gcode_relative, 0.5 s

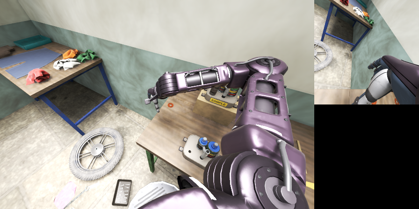R 448 -197 155, 0 1 -100, 100 -2 0, 61, tips 13 -10 103, 13 89 104, 6 37 63, -8 34 55, -18 33 50. Base. Head -29 49. Camera 118 -40 561, 58 -31 -75, -48 -88 0

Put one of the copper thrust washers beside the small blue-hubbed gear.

G91 G1 X30.7 Y-80.3 Z-18.8 A0.2 B0.1 C-12.0 S39.3
M100 (thumb) -0.4 15.0 -6.8
M100 (index) 0.2 -16.9 -10.0
